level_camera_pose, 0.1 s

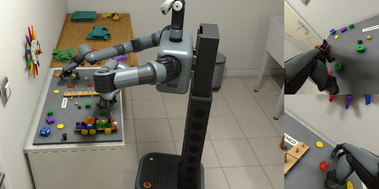R -422 1019 1671, 0 100 -1, -100 0 -3, 30, tips 17 15 108, 27 78 109, 6 44 75, -13 40 67. L -161 1004 1374, -1 100 3, 65 -1 76, 29, tips 17 -15 108, 27 -78 109, 6 -44 75, -13 -40 67. Base. Camera 1073, 1 55 83, 100 -3 0
R394755668500600499400500497030t500500500i500500500m500500500r500500500 L460751594499600503565499576029t500500500i500500500m500500500r500500500 B500500500

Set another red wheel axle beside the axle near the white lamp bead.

R394755667500600499400500497030m500500499 L464752584499600501553500585030
